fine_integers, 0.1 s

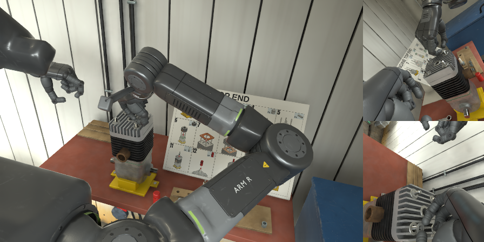R 459 -48 245, 27 -15 -95, 49 87 0, 3, tips 17 33 107, 19 58 107, 6 44 68, -10 42 60, -21 40 55. L 469 163 262, 11 -36 -93, -29 88 -38, 17, tips 17 -24 106, 17 -69 108, 6 -43 74, -10 -41 66, -22 -39 60. Base. Camera -108 -326 633, 82 23 -52, 30 -95 5
45869,-4848,24500,7250,27383,-1169,300,1748,3283,10685,1873,5755,10733,623,4410,6808,-965,4157,5997,-2104,4014,5454,46873,16339,26202,-4797,29910,-5870,1701,1714,-2433,10584,1712,-6922,10787,613,-4346,7418,-985,-4056,6613,-2164,-3911,5986,0,0,0

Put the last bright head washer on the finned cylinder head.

45909,-4860,24246,7254,27384,-1170,41,1749,3583,10584,1913,5516,10613,619,4426,6752,-977,4141,5902,-2065,4009,5469,46879,16335,26198,-4796,29913,-5849,1756,1711,-2413,10591,1712,-6913,10791,613,-4348,7448,-989,-4059,6621,-2145,-3911,5994,-6,-11,-2
